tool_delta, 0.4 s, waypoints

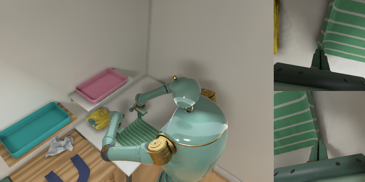R 35 1281 1106, -4 100 3, -73 -5 69, 2. L -135 1280 929, -4 100 4, 73 6 -68, 2. Base. Camera 2106, 1 67 74, 100 -1 0

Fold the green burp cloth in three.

R499486484500500500498 L500513484500500500498 B500500500
